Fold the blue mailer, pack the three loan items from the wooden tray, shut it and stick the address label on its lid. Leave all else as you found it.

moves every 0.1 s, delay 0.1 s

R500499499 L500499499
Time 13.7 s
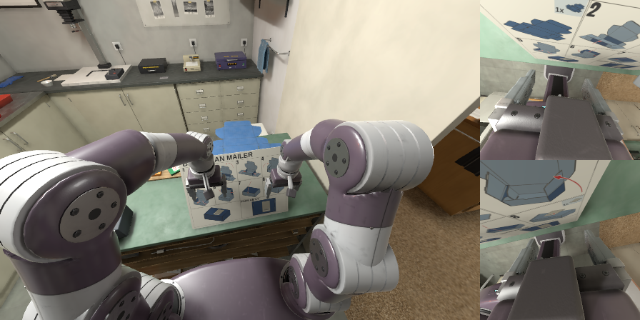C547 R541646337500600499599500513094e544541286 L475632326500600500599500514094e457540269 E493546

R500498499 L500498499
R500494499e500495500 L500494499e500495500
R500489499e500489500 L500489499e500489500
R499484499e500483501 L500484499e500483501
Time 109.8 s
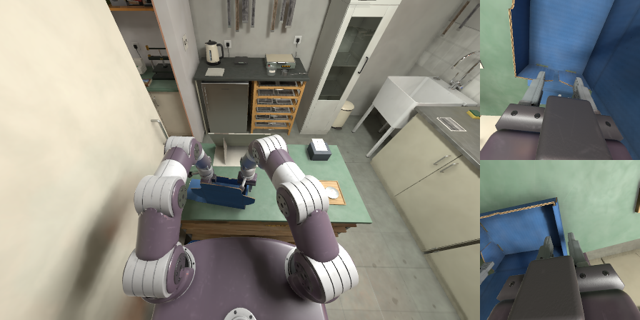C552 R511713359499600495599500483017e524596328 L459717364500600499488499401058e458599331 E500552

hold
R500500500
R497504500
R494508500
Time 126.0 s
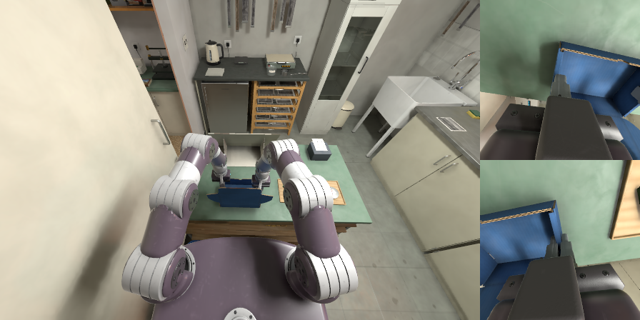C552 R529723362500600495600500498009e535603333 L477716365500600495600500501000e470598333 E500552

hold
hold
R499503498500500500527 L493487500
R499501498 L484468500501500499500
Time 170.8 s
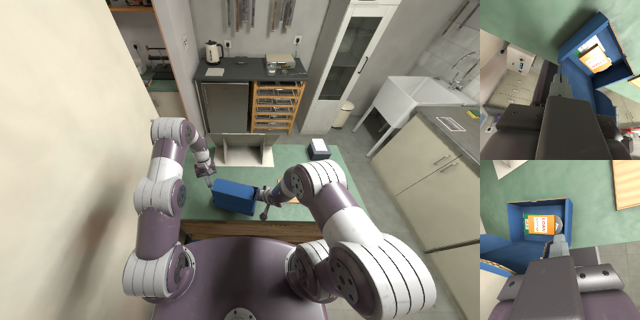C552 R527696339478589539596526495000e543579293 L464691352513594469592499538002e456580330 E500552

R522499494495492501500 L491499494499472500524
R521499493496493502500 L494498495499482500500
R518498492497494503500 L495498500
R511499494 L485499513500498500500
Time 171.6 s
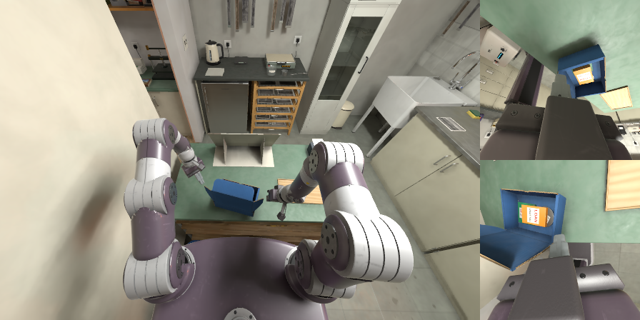C552 R537696336469590529595531505000e554575302 L452692358524595479579494561000e445581329 E500552

L498501493517524495500
L498501494517524495500
L497502495516525495500
R500499500 L497502496516525494500
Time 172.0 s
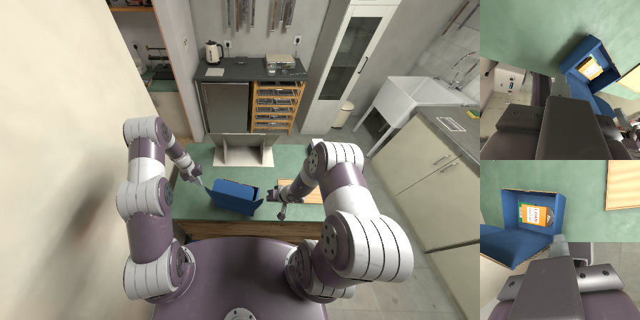C552 R536695336469590529595531505000e553575303 L451693356526596493593477527000e442577327 E500552

L497503496516525494500
L497502496516525494500
L498501496516524495500
L499501496516523495500
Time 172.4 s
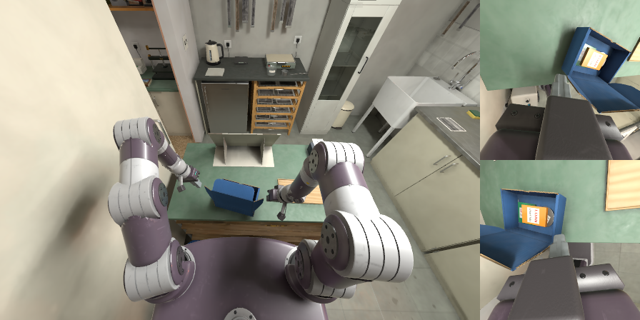C552 R537695336469590529595531505000e554575303 L450694354534594504593467486000e438577324 E500552

L499501496514521495500
L499500497509515497500
L499499499505507499500
hold
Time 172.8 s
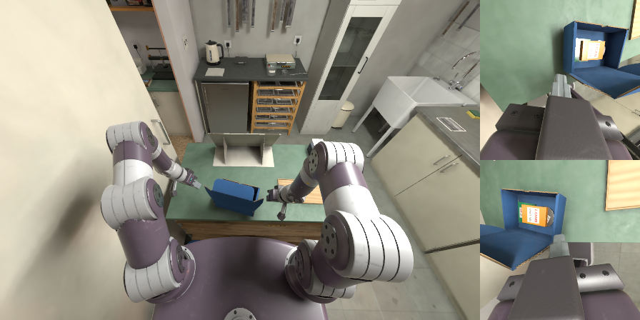C552 R537695336469590529595531505000e554575303 L449695354540591510584467458000e434578322 E500552

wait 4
L501499498
hold
L501499498
hold
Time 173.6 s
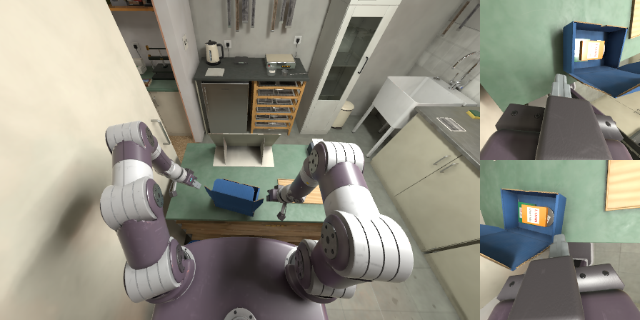C552 R537695336469590529595531505000e554575303 L449695353541591510584467457000e433578322 E500552

hold
R502501507500488496500
R504503516499476493500
R506504520499471492500
R506504520499470492500
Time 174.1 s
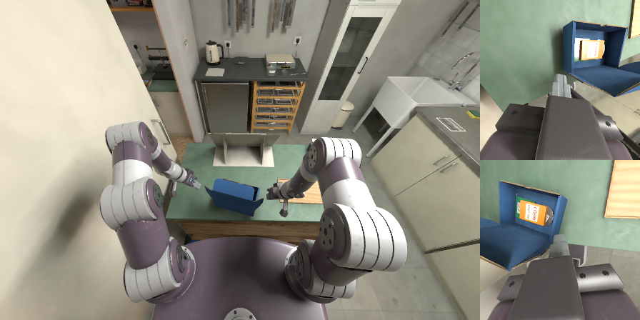C552 R537696340469592523594527521000e554575309 L449694354541591511584467457000e434578322 E500552

R503504518499470491500
R499505516500470491540
R488509520503470492500
R476514525505470494500
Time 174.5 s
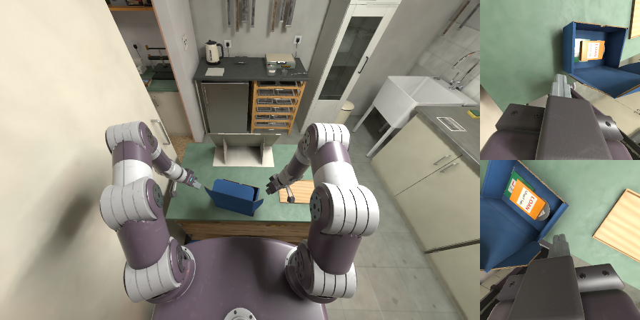C552 R538698348472596509578517560015e553576320 L449695353541591510584467457000e433578321 E500552

R467518527507470495500
R464520526507472495500
R464523524507473496500
R468527520506477497500
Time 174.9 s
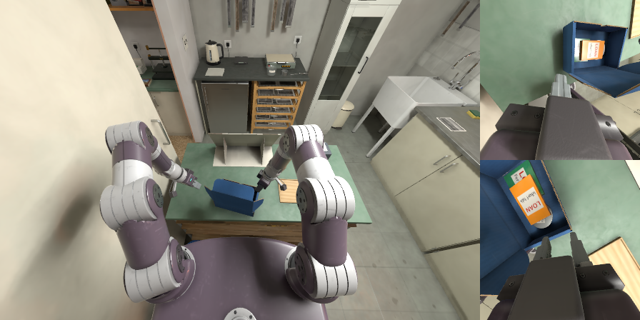C552 R526706359477597505547506588040e543586328 L449695353541591510584467457000e434578321 E500552

R475535514504486498500
R484539507502495500482
R492527502
R498510500
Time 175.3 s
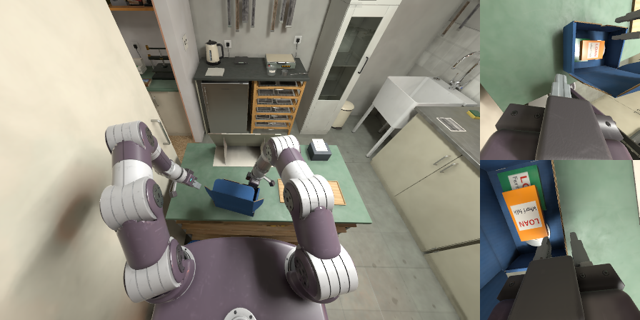C552 R516720365479598505526501597036e535601332 L449695353541591510584467457000e434578321 E500552

hold
R501499498501501500478
hold
hold
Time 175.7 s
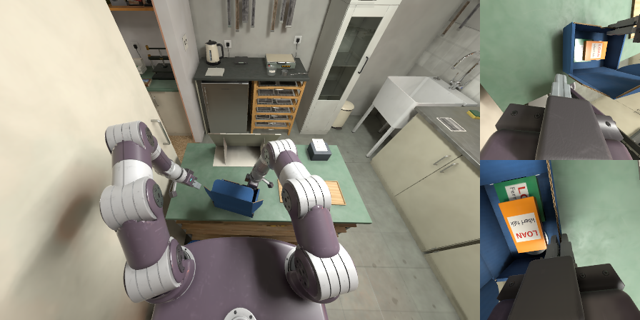C552 R515723366479598506526500596003e534604332 L449695353541591510584467457000e434578321 E500552

hold
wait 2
R501499500500499500500
R501499507500496500500
R501498514501493500500
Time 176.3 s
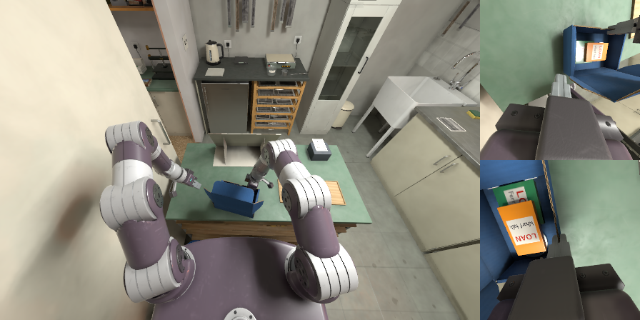C552 R515723366479598506526500596003e534604332 L449695353541591510584467457000e434578321 E500552

R501498517501492500500
R501498517501492500500
R501499517501492500500
R501499517501492500500
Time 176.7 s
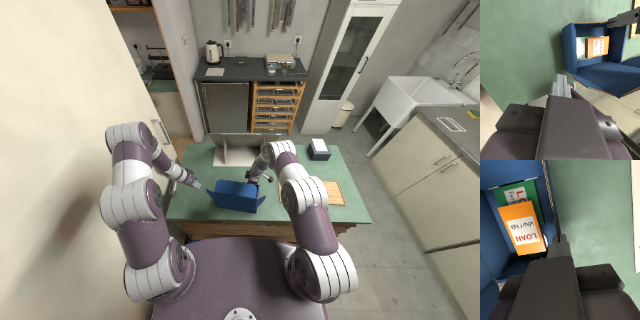C552 R515723372478598503515500599003e535607334 L449695353541591510584467457000e434578321 E500552

R500498517501492500500
R501498516501492500500
R501499510
R501500503501498500523 L502500499
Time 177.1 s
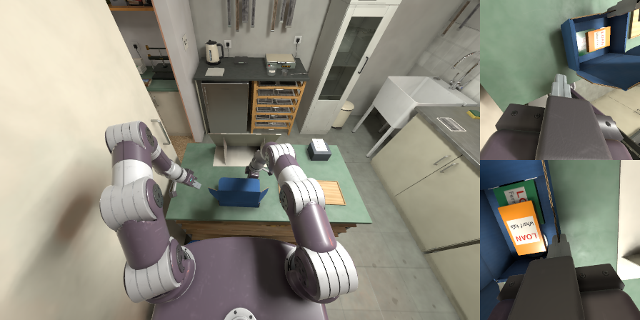C552 R515723380478597500503500600003e536612336 L449695353541591510584467457000e434578321 E500552

R500499500501500500500 L508500498500495500500
R501496499 L514501496499490500500
R506480498 L516501496499487500500
R513463497500502500474 L516501496499488500500
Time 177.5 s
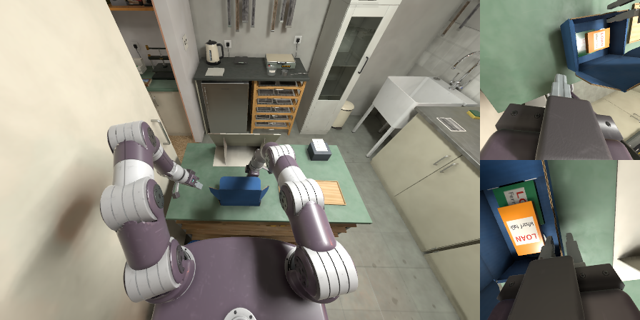C552 R515723381478597500502500600026e536613336 L452695352540591513587467464000e436578321 E500552

R524460493497510501500 L511500497500492500500
R534467488494519502500
R541475485493525502500
R544480484492527503500
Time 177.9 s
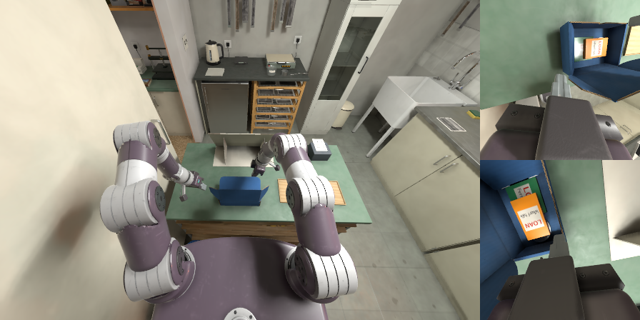C552 R523708379476597501515503599000e542598335 L456696352538591517591467474000e439577321 E500552

R546481484492528503500
R543482482492529503500
R529487476494530505500
R514492470497531508500 L500499498
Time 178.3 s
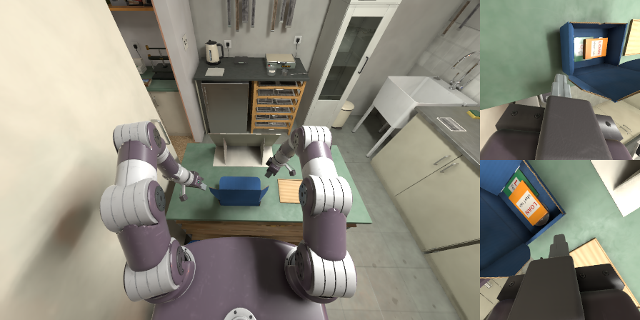C552 R541700373472596501553514584000e555588331 L456696352538591517591467474000e439577320 E500552

R505494467498532509500
R503494467498532509500e513483487 Le500501500
R503494468498531509500
R504495472498528508500
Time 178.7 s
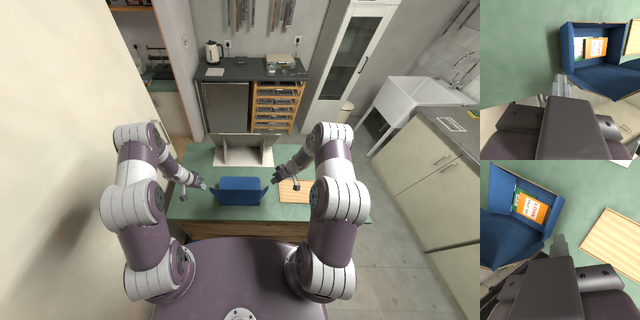C552 R545698360464593513582525551000e562580325 L456696352538591516591467474000e439578321 E500552

R503497481499519506500
R501498491500509503500
hold
hold
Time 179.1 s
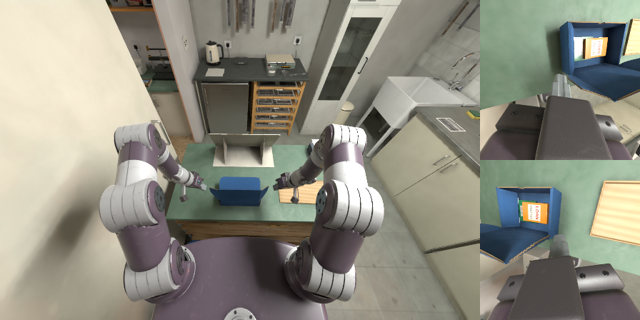C552 R547697352462590522591532525000e564578320 L456697352538591517591467474000e439578321 E500552

hold
R500499498
R500499499499500500510 L500499500498500500520
R499501508492502498500 L502501510492498501500
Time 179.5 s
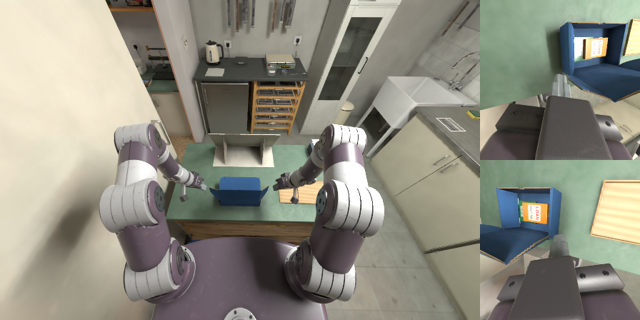C552 R547697352462590522591532525000e565578319 L456697352538591517591467474000e439578320 E500552

R498504518485505496500 L504504521485496503500
R498506524481506494500 L504507527481495504500
R498507524481506493500 L504507527480494504538
R498506520481506493500 L505507523480493505500
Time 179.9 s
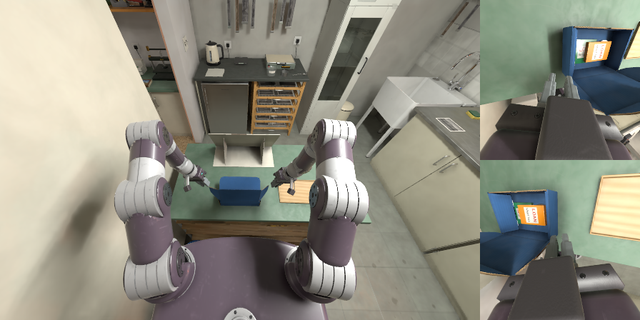C552 R546699359467594508594532515010e561580328 L457698360535594502593466484020e442582328 E500552

R495507516482506492520 L510508518482494505500
R487513515484504489500 L523514513487497505500
R477519515488502487500 L534520509493499505500
R470523512492501487500 L539522506496500505500
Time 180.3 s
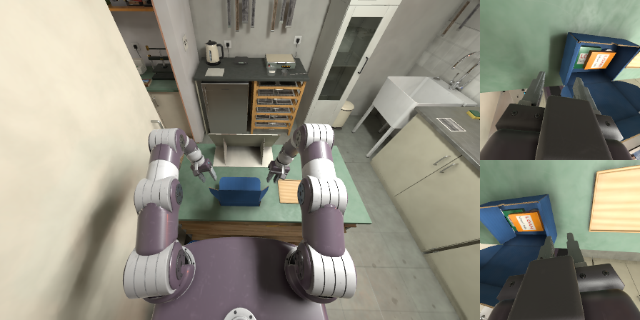C552 R543703367478596485597522501030e554590334 L463703368529593480595470500058e449596335 E500552

R469522508494500489500 L537519503497501504500
R477516503496500492500 L526513500
R488508500499500496500 L514506498
R495502499 L506501498501500500500
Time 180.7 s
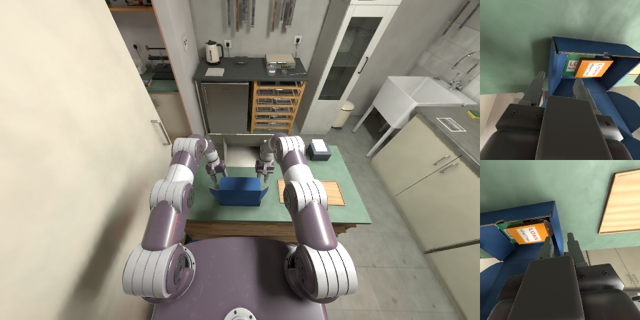C553 R531712370494596474600506499030e541605337 L477711370523594474597476500058e460607336 E500552

hold
R500499499500500500500
hold
hold
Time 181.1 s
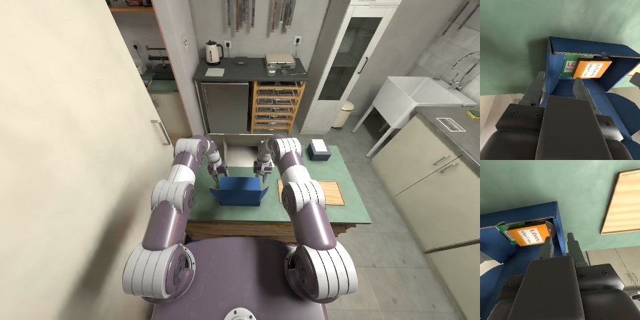C552 R530712371495597474600505499030e539607337 L478711370523594475597476500058e461607337 E500552

hold
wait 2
R500499498
hold
hold
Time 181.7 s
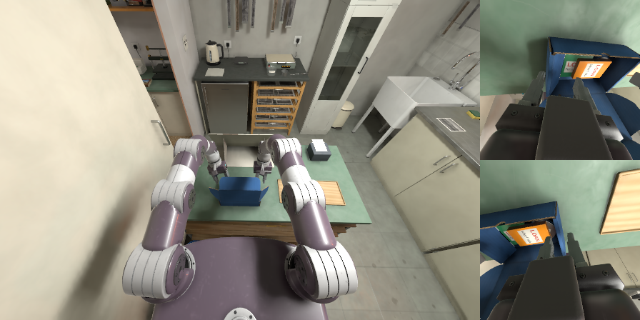C552 R530712371495596474600505499030e539607337 L478711370523594475597476500058e461607337 E500552

hold
R500513500501500497496 L499519497501500501494
R500528501502500495500 L498536496502499502490
R499536501503500496500 L498537496503499505500
R499533500 L499525498505499508500
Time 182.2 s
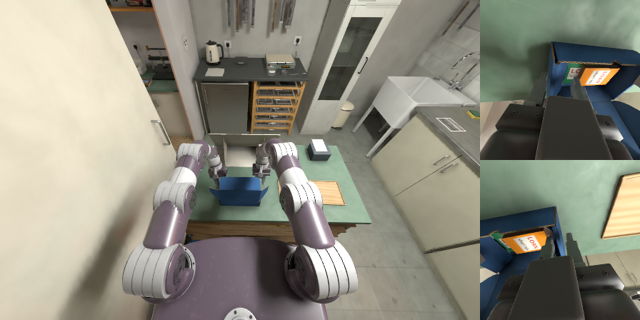C552 R530720371499597475600501499026e538612338 L477721370521595476598478500048e461613337 E500552

R501521498 L499518498505499510500
R501507498502500500474 L499515498505499509494
L498513499505500507500
L497511498505500504482
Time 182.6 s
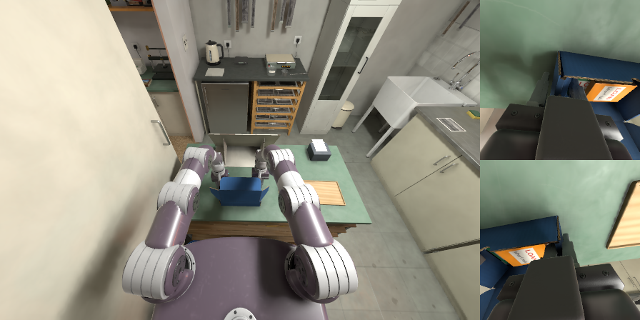C552 R530727371500597477600500499013e537620337 L477729370510598483600490500042e465618336 E500552

L497507498
L498503498502500500476
L498501498501500499500
L497501498500500497500
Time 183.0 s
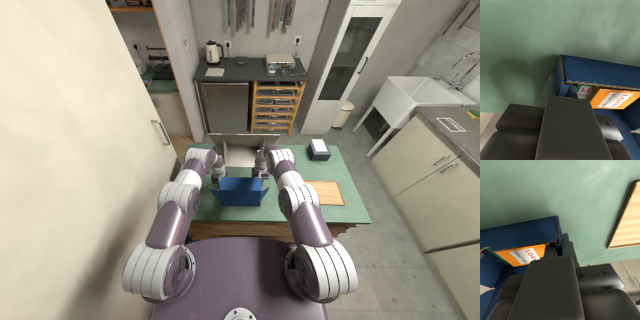C552 R530727371500597478600500499013e537620337 L476731370508599487600492500017e466618336 E500552

hold
L497501499
hold
L497501498500500500500
L497501498500500506500
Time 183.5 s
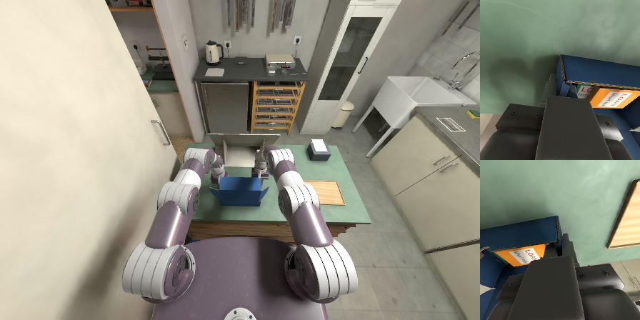C552 R529727371500597478600500499013e537620337 L476731370509599487600491500016e465618337 E500552

L496502498499500514500
L495504498500500519500
L495505498500499519500
L497505498500499515500
